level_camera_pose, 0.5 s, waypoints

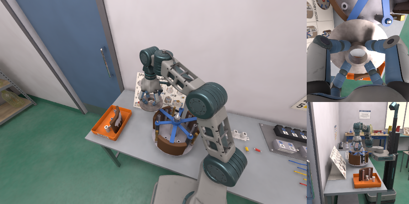R -14 462 477, 0 100 1, -85 0 -52, 48, tips 0 -34 156, 34 0 156, 0 33 156, -33 0 156. Base. Camera 740, 0 71 70, 100 0 0
R497615369500600501415500448048t500500500i500500500m500500500r500500500 B500500500

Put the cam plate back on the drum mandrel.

R529606350500600500415500448033t500516493i473500488m500474488r526500488
